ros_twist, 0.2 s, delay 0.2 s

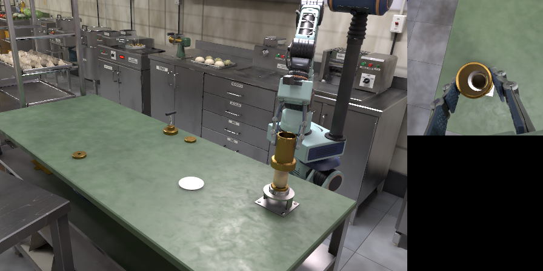R 403 377 225, 32 32 -89, 72 -70 1, 57. Base. Camera 1075 1136 644, -42 -82 -39, -90 44 4

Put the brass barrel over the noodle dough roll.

twist: {linear: {x: 0.000, y: -0.001, z: -0.102}, angular: {x: 0.00, y: 0.00, z: 0.00}}
gripper: {position: 0.046}
cmd_vel: {linear: {x: 0.000, y: 0.000}, angular: {z: 0.00}}
